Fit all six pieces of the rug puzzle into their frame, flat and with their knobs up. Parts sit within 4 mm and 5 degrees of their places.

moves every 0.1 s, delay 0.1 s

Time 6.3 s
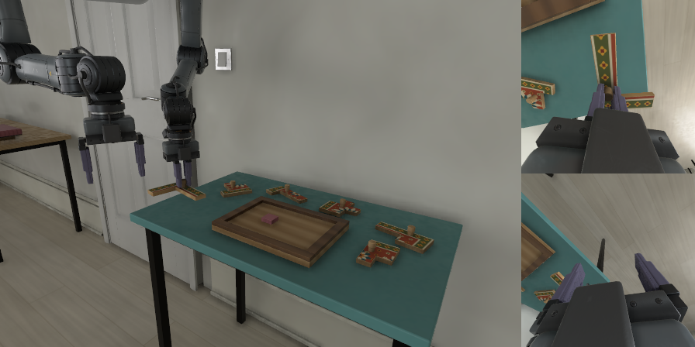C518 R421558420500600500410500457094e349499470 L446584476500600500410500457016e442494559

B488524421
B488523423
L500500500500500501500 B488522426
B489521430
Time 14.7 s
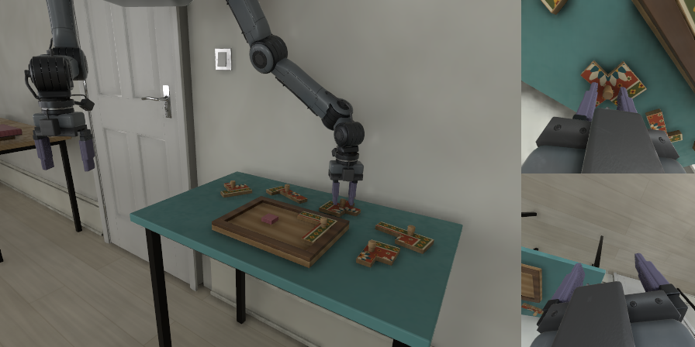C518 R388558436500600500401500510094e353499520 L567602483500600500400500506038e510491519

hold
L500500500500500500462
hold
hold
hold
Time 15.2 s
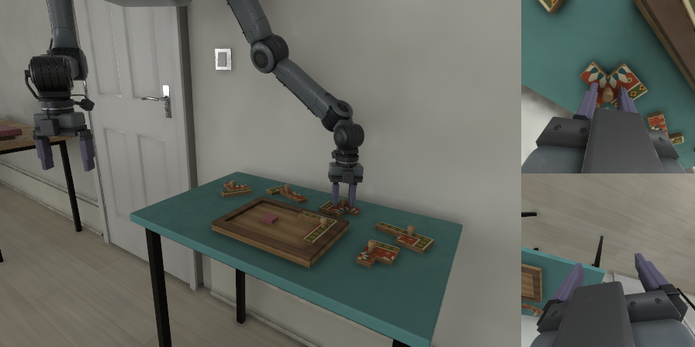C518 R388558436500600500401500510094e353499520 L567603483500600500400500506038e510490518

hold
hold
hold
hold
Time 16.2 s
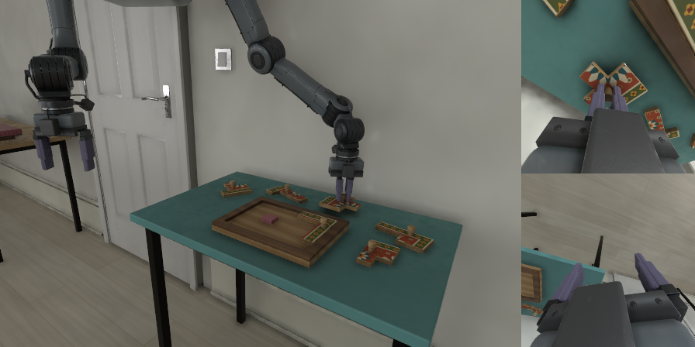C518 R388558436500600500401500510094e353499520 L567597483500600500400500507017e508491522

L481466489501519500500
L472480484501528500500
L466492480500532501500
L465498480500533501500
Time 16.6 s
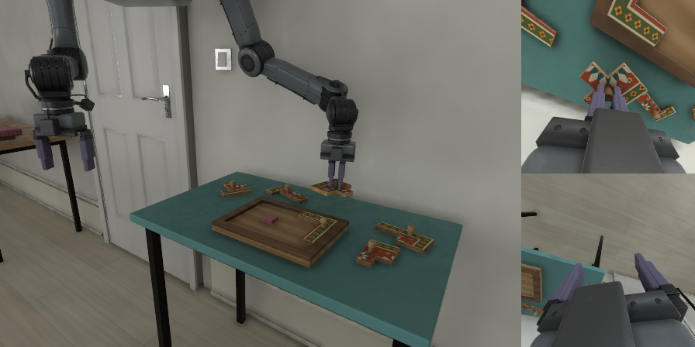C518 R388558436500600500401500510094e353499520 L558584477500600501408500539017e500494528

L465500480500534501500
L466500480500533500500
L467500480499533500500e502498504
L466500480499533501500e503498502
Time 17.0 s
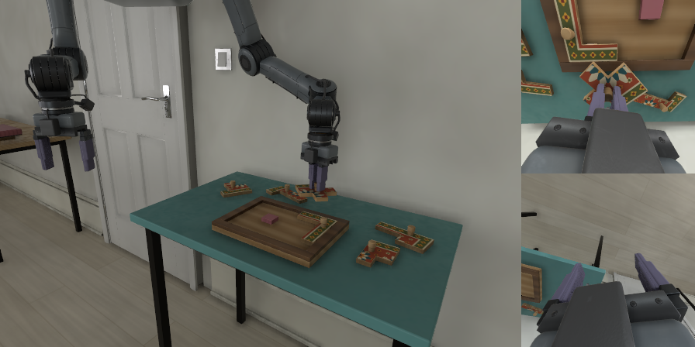C518 R388558436500600500401500510094e353499520 L542584468501600501439500579017e500493532

L466500480500533501500e507498499
L467502480500532500500e509498497
L470510482500529500500e510497494
L475518486500524501500
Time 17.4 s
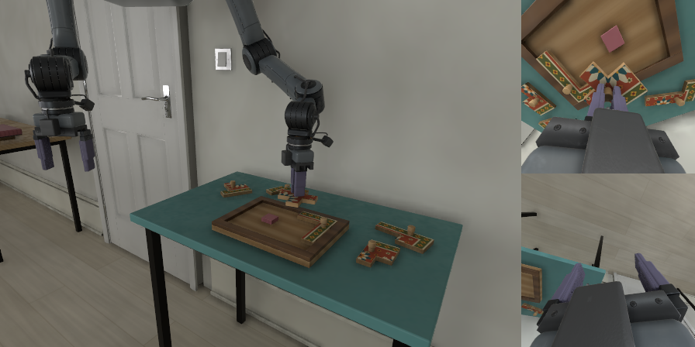C518 R388558436500600500401500510094e353499520 L527585460500600500484500599017e502492532

L486520492500514501500
L496518497
L500511500
hold
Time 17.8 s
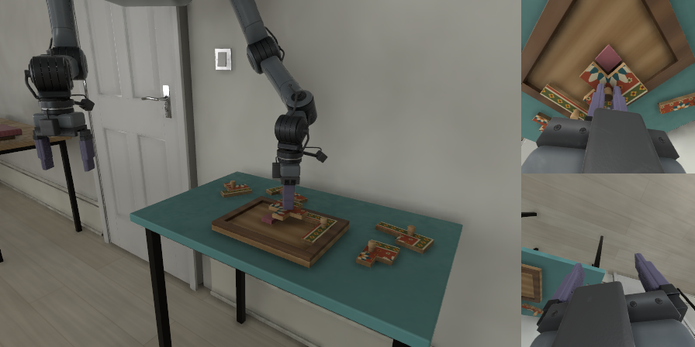C518 R388558436500600500401500510094e353499520 L522593457500600501502499600017e506491527

L500500500
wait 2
L500501500
L501503499
L501504499
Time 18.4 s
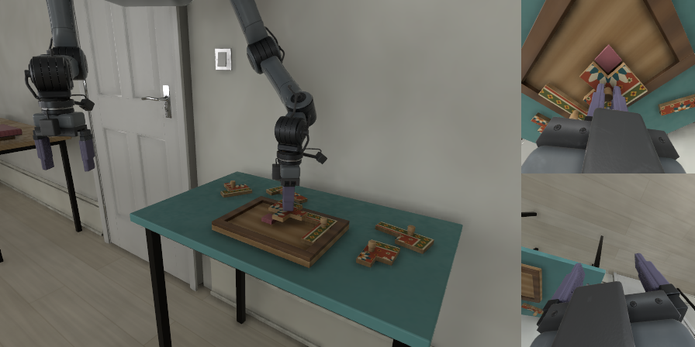C518 R388558436500600500401500510094e353499520 L522594457500600500501500600017e506491527

L500504499
L500505500
L500505500
L500504501
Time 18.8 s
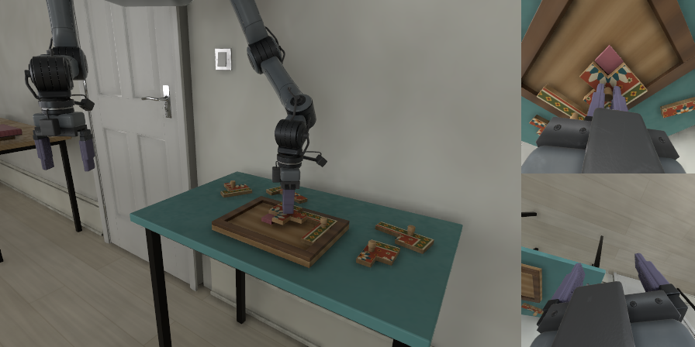C518 R388558436500600500401500510094e353499520 L522596457499600500501500600017e506491526

L500504501
L500504501
L500503500
hold
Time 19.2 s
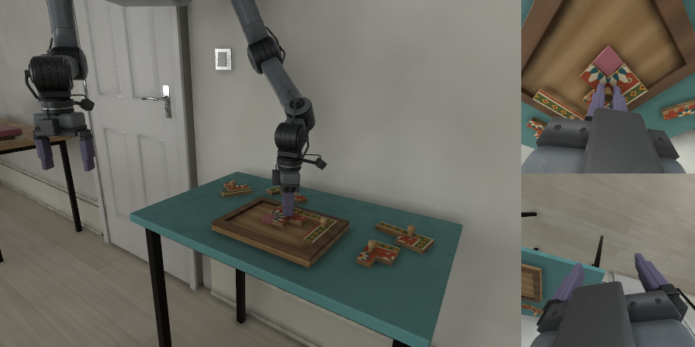C518 R388558436500600500401500510094e353499520 L522598457500600501501499600017e506491525

hold
L500500500500500499511
hold
hold
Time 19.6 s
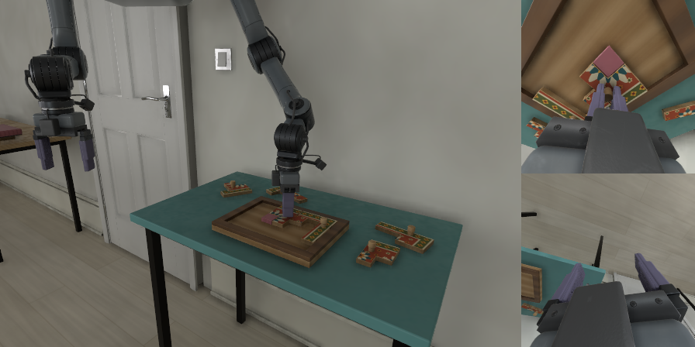C518 R388558436500600500401500510094e353499520 L522598457500600500501500600017e506491525

hold
L500499500
L500492500
L502482499500499500511
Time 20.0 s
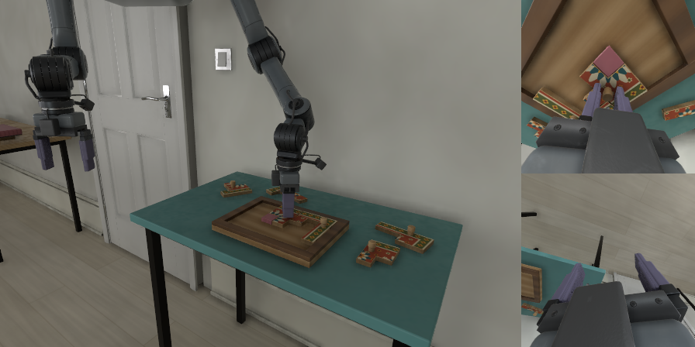C518 R388558436500600500401500510094e353499520 L522598457500600500501500600028e506491525

L512471491500493500500
L523463481500485500500e493505489
L534464471500477500500e492507474
L540470467500472501500
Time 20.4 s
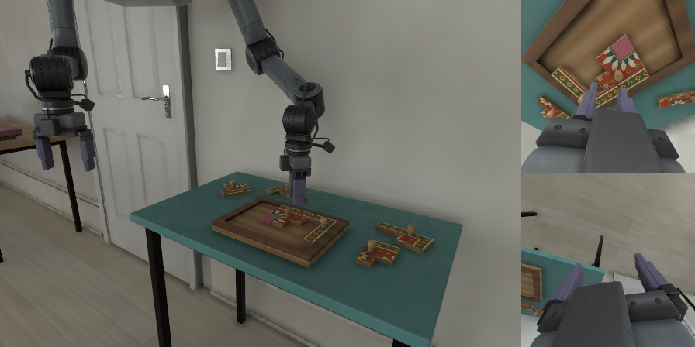C518 R388558436500600500401500510094e353499520 L529584451501600500485500599039e505492525

L543472465500470501500
L544473464500470500500
L544474464500470499500
L544474465500470499500
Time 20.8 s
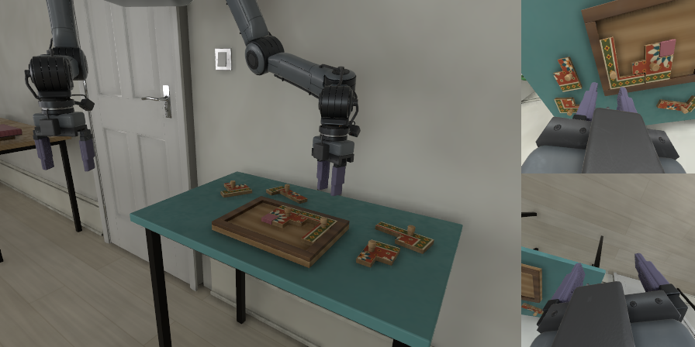C518 R388558436500600500401500510094e353499520 L548572436500600500443500582039e506492506

L543475466500471500500
L539477468500473500500
L529482476500480499500
L518489486501488499500
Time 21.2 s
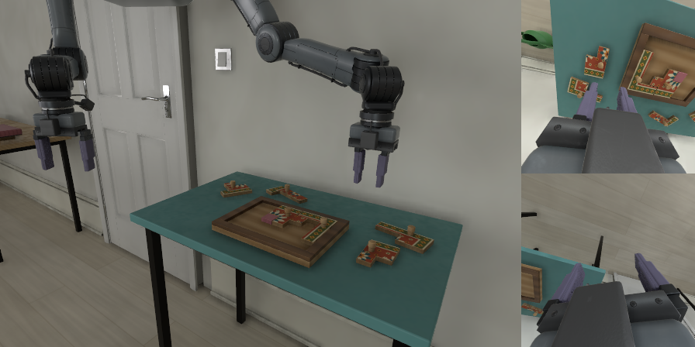C518 R388558436500600500401500510094e353499520 L566561421500600500414500552039e514484488

L508496495500494500500
hold
L500500500
hold
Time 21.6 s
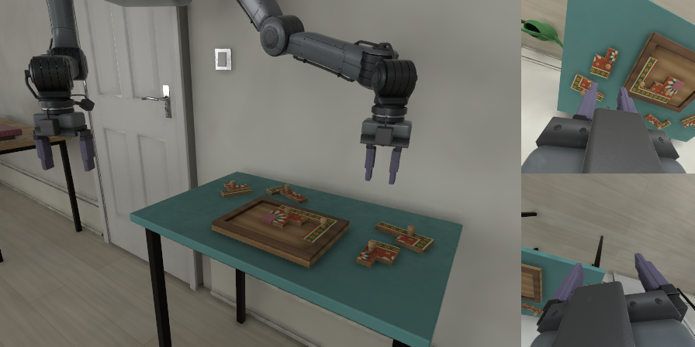C518 R388558436500600500401500510094e353499520 L569559419500600500411500545039e517480484

hold
hold
R500502500 L500502501
R500506500e500506500 L500507500e498508500
R500513500e500514500 L500513500e498515500
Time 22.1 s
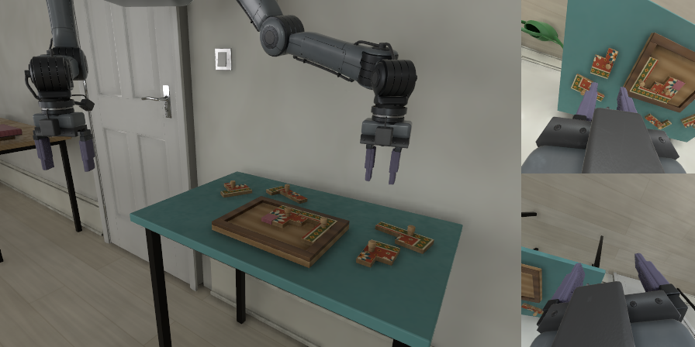C518 R388559436500600500401500510094e353499520 L569560418500600500411500545039e517480484

R499519501e500519500 L499519500e499520500
R500524500e500520500 L500524500e501519500
R500525500e500520500 L500526500e502519499
R500522500e500520500 L501522500e501519500
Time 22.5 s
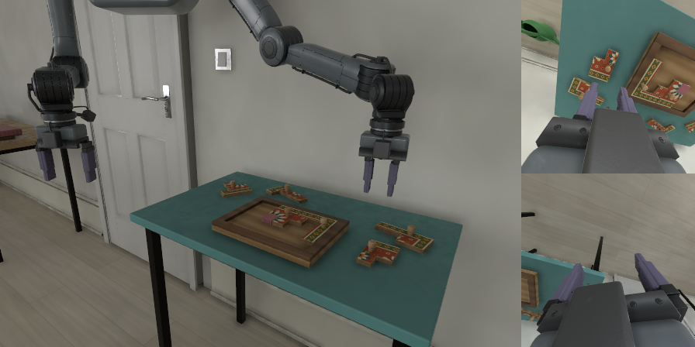C518 R388567436500600500401500510094e353506520 L569568418500600500411500545039e517487484

R500520500e500520500 L500519500e500520500
R500519500e500520500 L499519500e499520500
R500520500e500520500 L500520500e500520500
R500520500e500520500 L500520500e500520500
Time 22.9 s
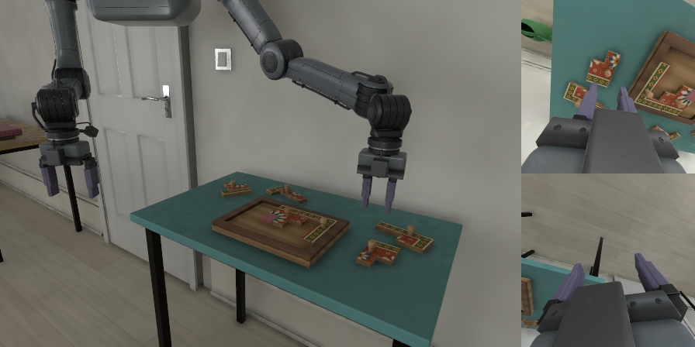C518 R388576436500600500401500510094e353515520 L569578419500600500411500545039e517496484

R500519500e500520500 L500518500e500520500
R500519500e500520500 L500519500e500520500
R500520500e500520500 L500520500e500520500
R500519500e500520500 L500519500e499520500
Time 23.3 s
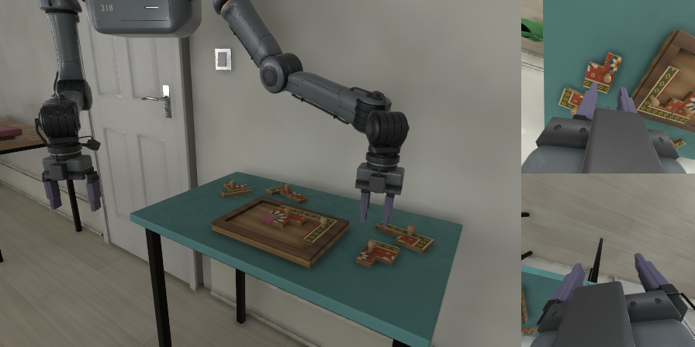C518 R388585436500600500401500510094e353524519 L569586419500600500411500545039e517505484

R500517500e500520500 L500517500e499520500
R500513500e500520501 L500514500e499521500
R500507500e500513501 L500508500e499514500
hold
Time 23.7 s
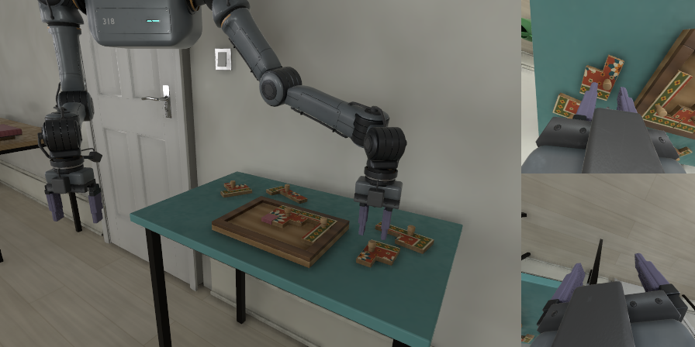C518 R388593436500600500401500510094e353533520 L569594418500600500411500545039e517514484

hold
hold
L500500500
hold
L501503500
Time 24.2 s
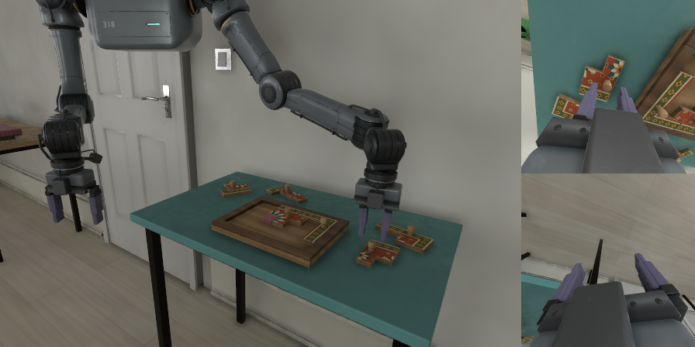C518 R388593436500600500401500510094e353534520 L569594419500600500411500545039e517515484

L501507500501500500500
L501511501
L501515500500500499500
L500516500
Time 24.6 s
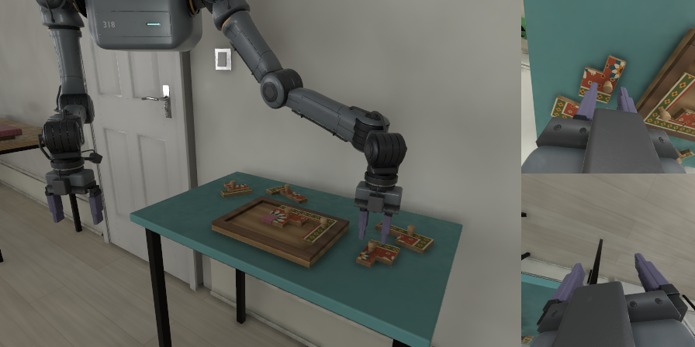C518 R388593436500600500401500510094e353534520 L569597419500600501411500545039e518514483

L499513500
L500507500
L501503500
hold
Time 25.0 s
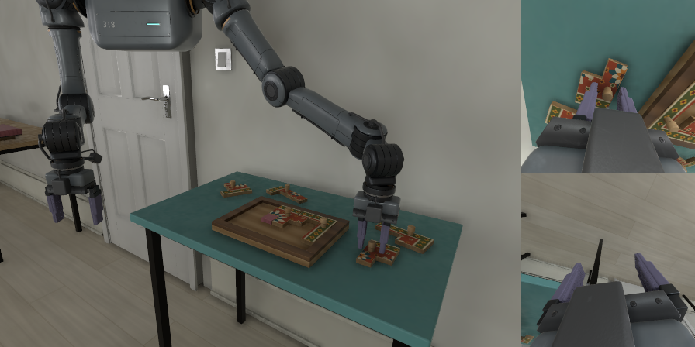C518 R388593436500600500401500510094e353534520 L569602419500600500411500545039e519513482

L500500500500500500462
hold
hold
hold
hold
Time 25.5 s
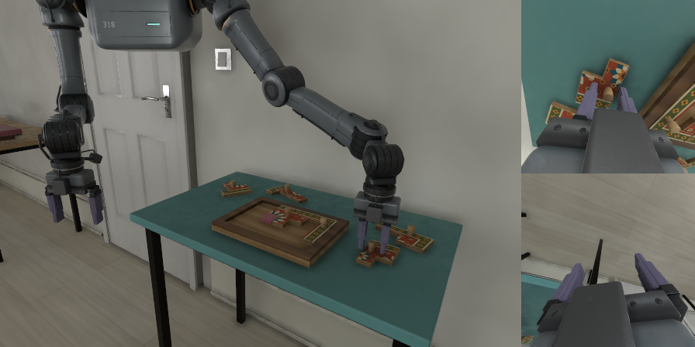C518 R388593436500600500401500510094e353534520 L569603419501600500411500545034e519513482

hold
hold
hold
L500491500
L499480500
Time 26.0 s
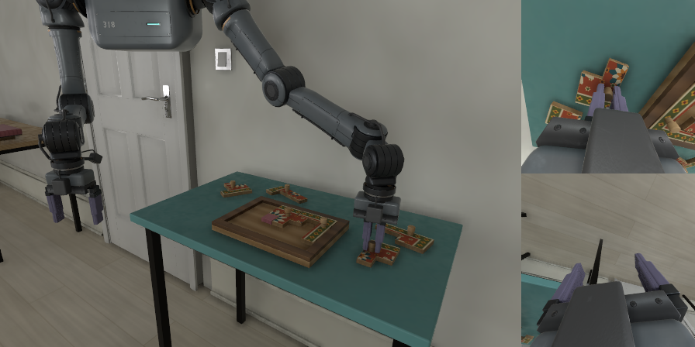C518 R388593436500600500401500510094e353534520 L569603419501600500411500545017e519513482

L497467500500496500500
L494459501500490501500
R500500500 L489467504500480501500
L484481506500471500500
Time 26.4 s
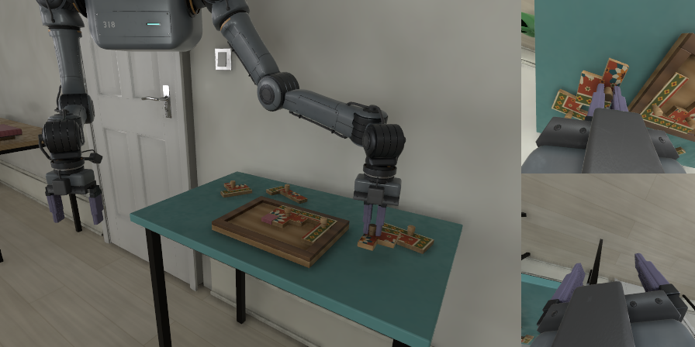C518 R388593436500600500401500510094e353534520 L568589419501600500408501538017e514517485

L480492508501467500500
L480498507501466500500
L481500506500466500500
L482500506500466500500
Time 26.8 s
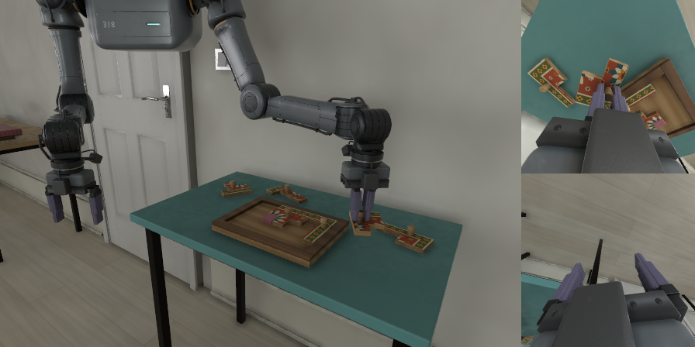C518 R388593436500600500401500510094e353534520 L560584422500600501400500492017e502524487

L481501507500467500500
L481501507500467500500
L481500507500466500500
L481500507500466500500
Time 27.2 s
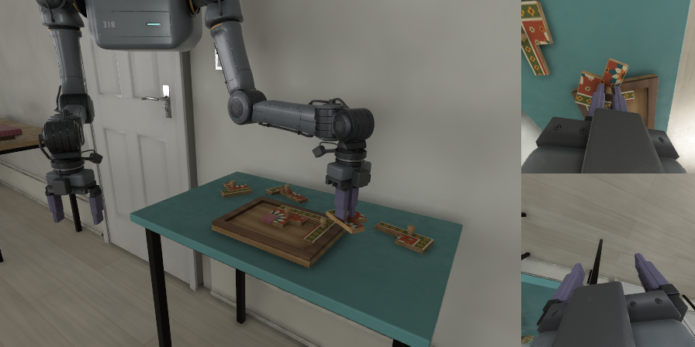C518 R388593436500600500401500510094e353534520 L552584425500600500417500443017e493528492

L481500506500467499500
L481500506500467500500
L481500506500466500500
L481500506500466500500
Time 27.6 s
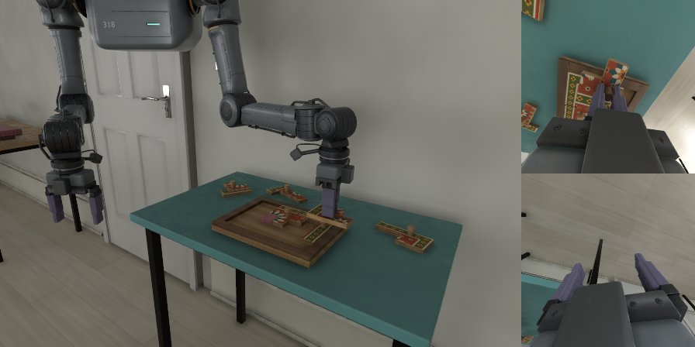C518 R388593436500600500401500510094e353534520 L543584428500600500457500410017e486531498

L481500507500467500500
L482500507500467500500
L482501507500467500500
L481500507500466500500
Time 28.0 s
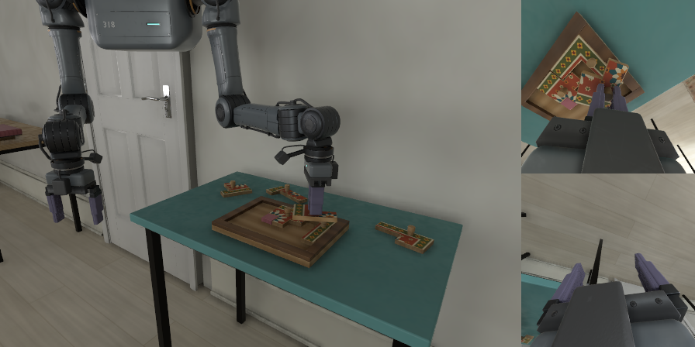C518 R388593436500600500401500510094e353534520 L535584431500600500507500400017e482533504

L481500507500466500500
L482500507500467500500
L481500506500467500500
L481501506500467500500
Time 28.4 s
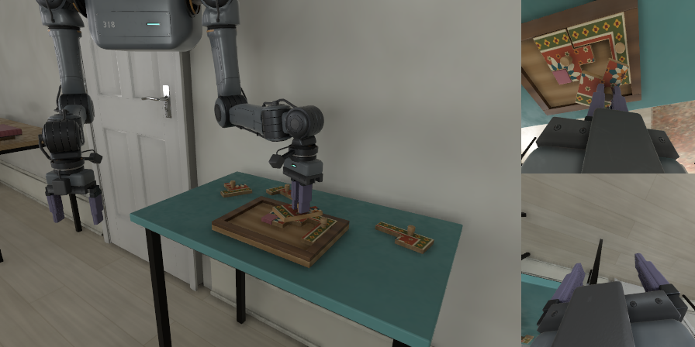C518 R388593436500600500401500510094e353534520 L527584434500600500556500417017e480533511

L483509506500469500500
L486517505500474500500
L491521504500485500500
L497519501
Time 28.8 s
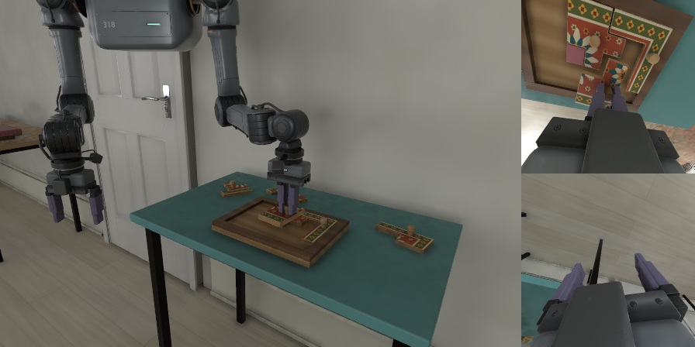C518 R388593436500600500401500510094e353534520 L519588437500600500587500451017e479534515

L501512500
hold
L500500500500500500500
hold
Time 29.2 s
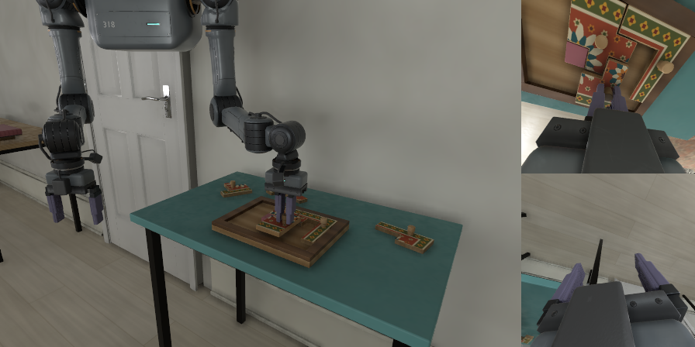C518 R388593436500600500401500510094e353534520 L519594437501600500589500454017e476534514

hold
L501500499
L501502499
L500503500
L500504500
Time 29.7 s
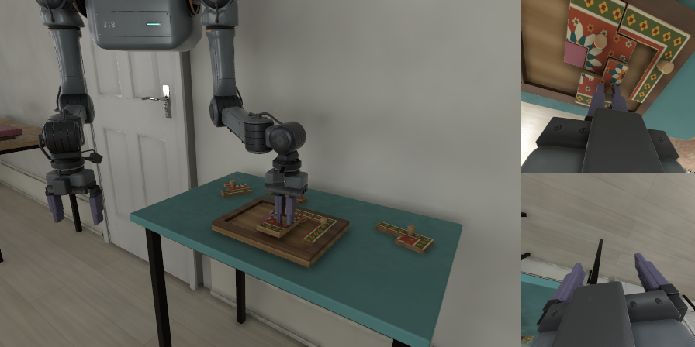C518 R388593436500600500401500510094e353534520 L519594437500600500589500454017e476534513

L500505500500499500500
L500505500
L500505500
L500505500
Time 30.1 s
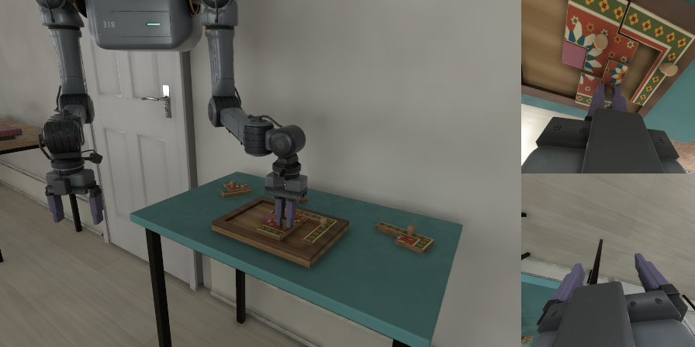C518 R388593436500600500401500510094e353534520 L519596437500600500589500455017e474534513

L499504500
L499503501
hold
hold
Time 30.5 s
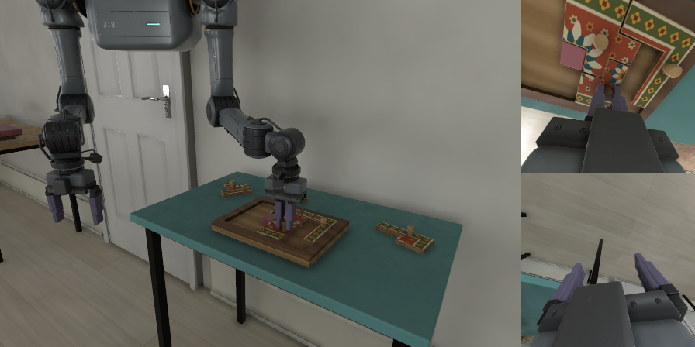C518 R388593436500600500401500510094e353534520 L519598437500600500589500455017e473534512

hold
L501500500500500500511
hold
L500500500
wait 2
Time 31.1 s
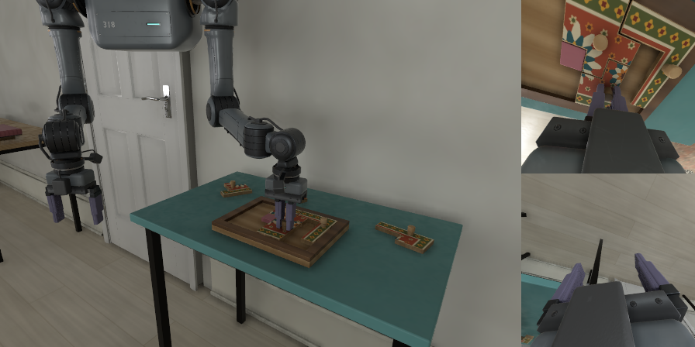C518 R388593436500600500401500510094e353534520 L519598437500600500589500455022e473534512

hold
L500495500
L500486500
L511479500502506499511
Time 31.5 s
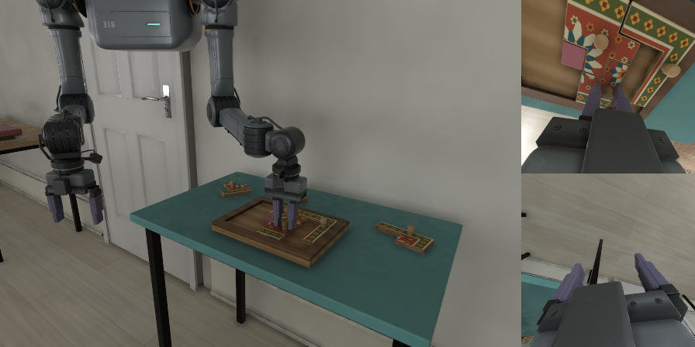C518 R388593436500600500401500510094e353534520 L519596437500600500589500455028e474534512

L531475501504515498500
L549479501505523497500
L560488501506528495500
L564496501506531494500
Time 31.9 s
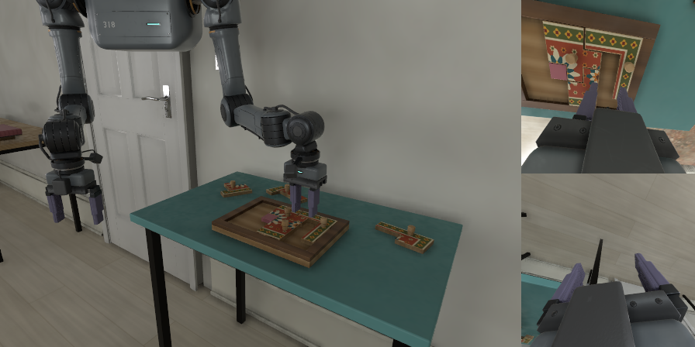C518 R388593436500600500401500510094e353534520 L534587438505600505574500433039e485533512

L565499502506531493500
L565499501505531492500
L565499501503532492500
L565499501502532491500
